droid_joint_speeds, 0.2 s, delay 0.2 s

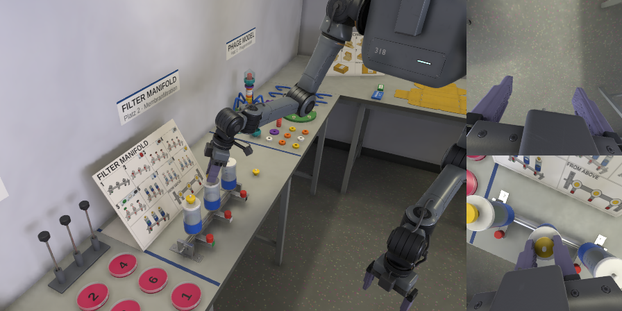R joints 16 9 -6 87 4 -88 33, 575 -313 204, 26 -17 -95, -55 -83 0, 28. L joints 2 0 4 84 5 -85 -8, 439 274 61, 0 0 -100, 0 -100 0, 94. Torso joints 624. Base. Camera 1116 437 904, -54 -63 -56, -76 65 0

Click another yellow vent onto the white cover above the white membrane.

[0.00, 0.00, 0.00, -0.01, 0.00, 0.00, 0.00, 0.80, 0.00, 0.00, 0.00, -0.01, 0.00, 0.01, 0.00, 0.00, 0.002, 0.000, 0.000, 0.00]
